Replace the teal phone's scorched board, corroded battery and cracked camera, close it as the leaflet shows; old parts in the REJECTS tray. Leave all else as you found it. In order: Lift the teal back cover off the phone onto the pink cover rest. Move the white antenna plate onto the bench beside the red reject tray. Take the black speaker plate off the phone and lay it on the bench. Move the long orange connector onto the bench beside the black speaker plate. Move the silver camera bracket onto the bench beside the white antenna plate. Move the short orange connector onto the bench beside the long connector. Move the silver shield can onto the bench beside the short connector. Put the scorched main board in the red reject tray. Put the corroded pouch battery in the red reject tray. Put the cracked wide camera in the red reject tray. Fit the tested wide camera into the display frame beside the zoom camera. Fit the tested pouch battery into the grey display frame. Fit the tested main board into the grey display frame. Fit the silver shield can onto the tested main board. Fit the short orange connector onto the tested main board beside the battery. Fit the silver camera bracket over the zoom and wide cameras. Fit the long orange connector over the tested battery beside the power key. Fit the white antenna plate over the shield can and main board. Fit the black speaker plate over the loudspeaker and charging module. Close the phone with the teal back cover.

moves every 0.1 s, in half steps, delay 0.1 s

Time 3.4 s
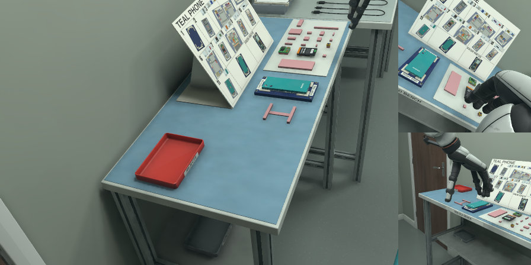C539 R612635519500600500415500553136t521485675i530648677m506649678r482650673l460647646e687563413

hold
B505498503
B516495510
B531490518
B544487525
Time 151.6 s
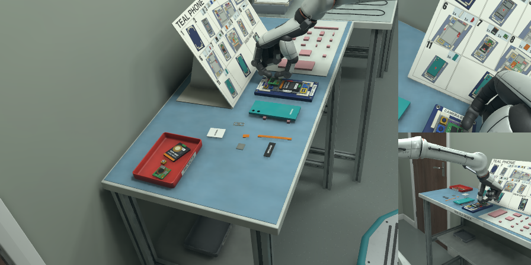C539 R534667519491598485414500551000t525552655i526581657m509564589r485561579l469560572e651594452

hold
hold
R501498502
hold
R503500501
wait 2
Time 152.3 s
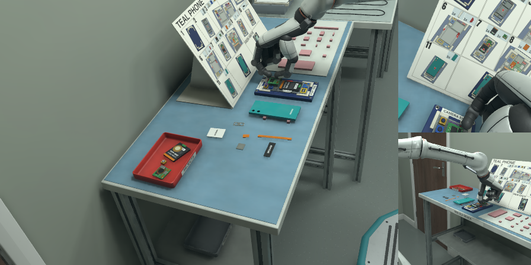C539 R534667519491598485414500551000t525552655i526581657m509564589r485561579l469560572e651594453

R503498497514498507500
R503498497525498511500
R505502496519498509500
R501506497
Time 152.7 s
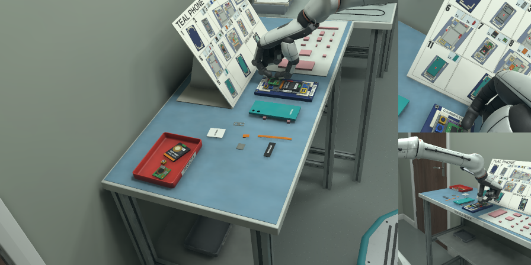C539 R534667519486599495414491550000t525552655i526581657m509564589r485561579l469560572e656594449

R499506498
R499502498498500501500
R503502501491500504500
R503504503485500507500
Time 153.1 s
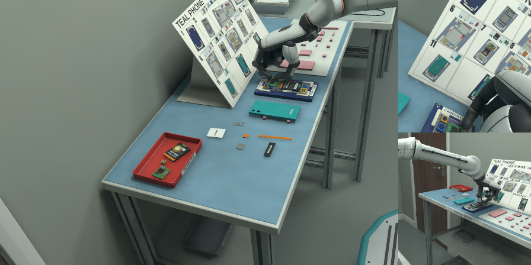C539 R534668519485599495414489549000t524552655i526581657m509564589r485561579l469560572e656594449

R504504500489500505500
R506500499
R504500498496500495500
R500502500494500487500
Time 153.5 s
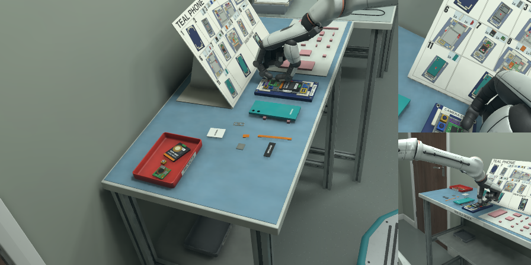C539 R534669519483598489414491550000t525552655i526582657m509564589r485561579l469560572e655594450

R498502501493500485500
R499500503494500487500
hold
hold
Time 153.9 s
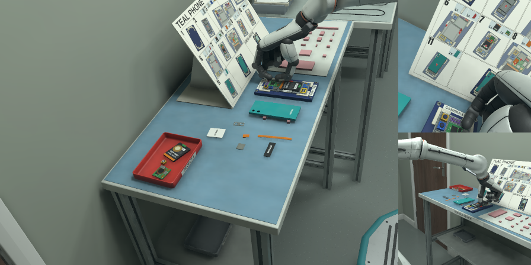C539 R534670519492598484414501550000t525552655i526582657m509564589r485561579l469560572e650594453

hold
R500500500t501504498i501495497
Rt500501499i500498499
Rt500499500i500501500
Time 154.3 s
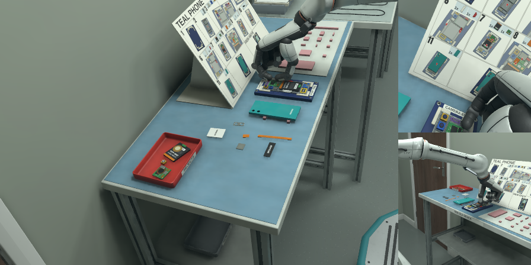C539 R534670519492598484413501550000t525552655i526581657m509564589r485561579l469560572e650595453

Rt500499500i500502500
Rt500498500i500503500
Rt500498500m500499502r500499501l500499501
hold
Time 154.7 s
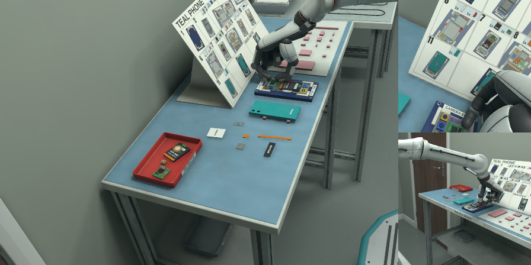C539 R534670519492598484413501550002t525550655i526584657m509564589r485561580l469559572e650595453

R502494499i500501500
R502490499
R502488499m500499504r500499502l501499503
R502488499m500499508r500498506l502497504
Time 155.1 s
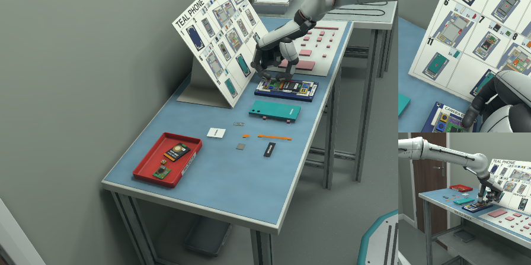C539 R534668519492598484414501550003t525549655i526585657m509563592r486560581l468558574e651594453

Rm500499510r500499505l502497505
Rm500500509r501496505l501499506
Ri500499500m500500506r500499507l500500505
Rl500500505
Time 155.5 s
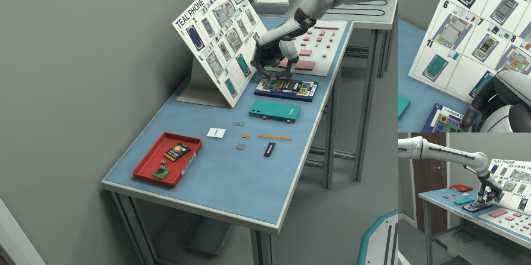C539 R534668519492598484413501550003t525549655i526585657m509562603r486556589l469556581e651594453

R500496500t500498500i499501500m500500502r500501505
R500484500l501500502
R500472496
R491468475
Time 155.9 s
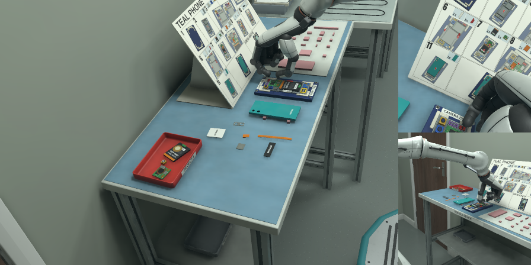C539 R534665519492598484413501550005t524548655i525586657m509562605r486557593l470556584e651594453

R477470449500498500500
R464480424
R458492409500498500500
R457500403500496500500
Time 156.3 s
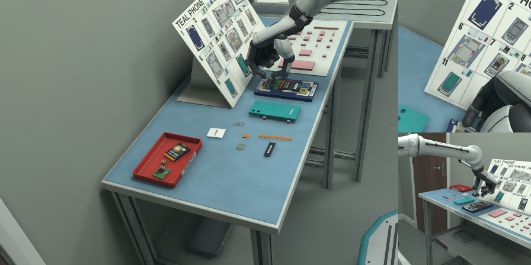C539 R527661504493599484413501549005t524548655i525586657m509562605r486557593l470556584e652594450

R456500401501496502500
R457498403
R456498401499498503500
R454498402
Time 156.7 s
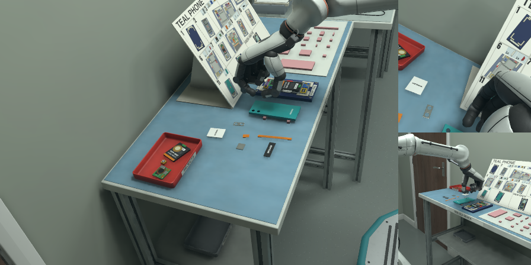C539 R517661482492599485412500548005t525547655i525586657m509562605r486557593l470556584e652594449

R455500404498496501500
R457500403
R459502407499496503500
R468520429
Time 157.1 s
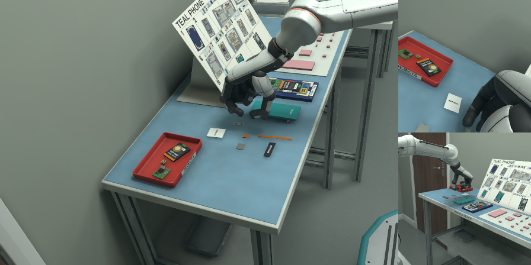C539 R507661461493599485411500546005t525547655i525586657m509562605r486557593l470556584e646595448

R478538451
R491542475
R500530496
R503514503
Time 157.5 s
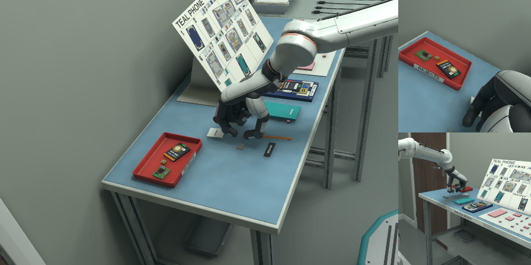C539 R504669454492599485411500545005t525547655i525586657m509562605r486557593l470556584e643595447

hold
R503498501
hold
R502500499
R499506492500498500500
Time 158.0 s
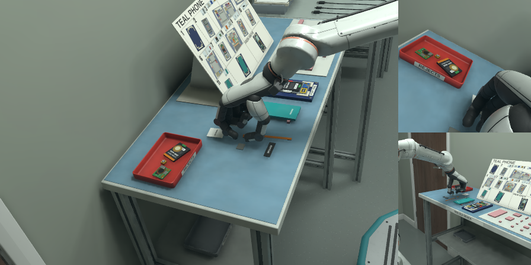C539 R504670454492598485411500545005t525547655i525586657m509562605r486557593l470556584e643595447

R495514483
R494522481500498500500
R495522489500498500500
R498514496
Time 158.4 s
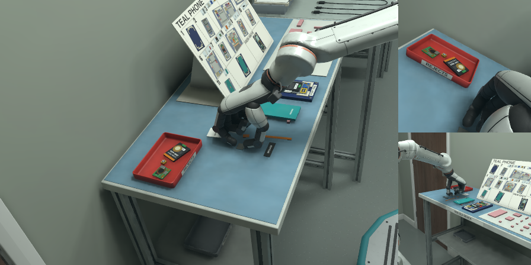C539 R502674451493599485410500544005t525548655i525586657m509562605r486557593l470556584e641596447

hold
Ri500501500
hold
Rt500503500i500497500
Rt500505501i500496501
R502500499
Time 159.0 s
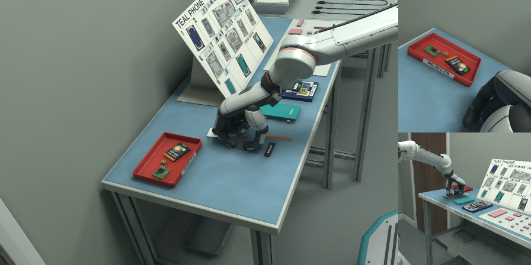C539 R502674451492598485410500544002t524550654i525584657m509562605r486557593l470556584e641596447

Rt500499500i500499500
Rt500501498i500498498m500500499r500500499
Rt501503497i501495497m500500496r500500496l500500496
Ri501496498m500500495l501500496
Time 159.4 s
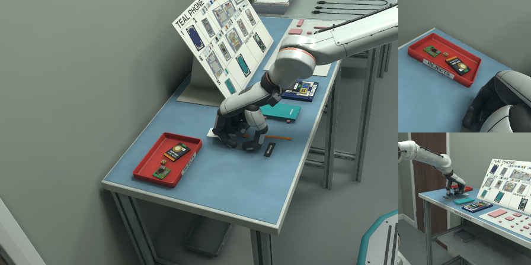C539 R502674451492599485410500544002t524549654i525584656m509562604r486557592l470556583e641596447

Rm500500495r500500496l501501496
Rm500500495r500500496l501501496
R503498501t500504499m500500496r499500496
R503488501m500500496r499501496l500501497
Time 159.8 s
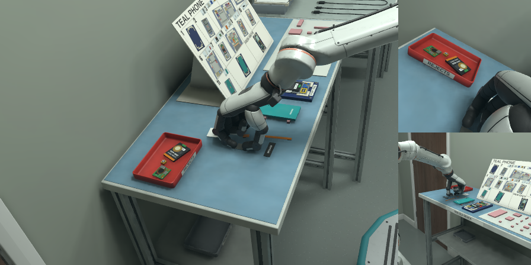C539 R502674451492599484410500544002t525549654i526584656m509562597r486557587l470557578e641596447

R503472501m500500496r500501496l500501497
R503450503
R507438510t500503499i500497499m500501496r500501497l500501497
R520446539m500501499r499502499l500501499
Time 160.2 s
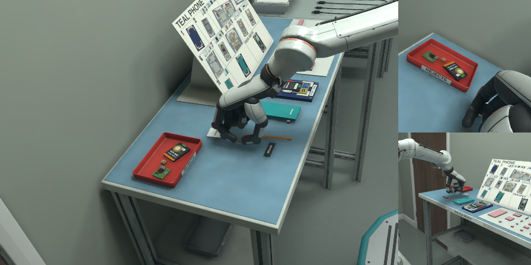C539 R503665451492598485410500544002t524549655i526584656m509562593r486558583l470558575e643595447

R533466569
R541482587
R545494592t501504498i501496498r500501499
R546498593500502500500m500501499r500502498l500500499
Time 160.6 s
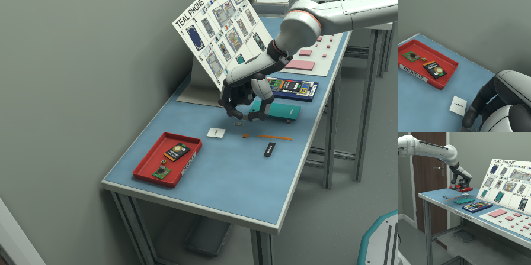C539 R511661469492598484410500544003t524549655i525584657m509563592r486559582l469559574e649594448

R544498590m500501498
R545498592t500505498m500501497r500501498l500500498
R545500592
R542498591
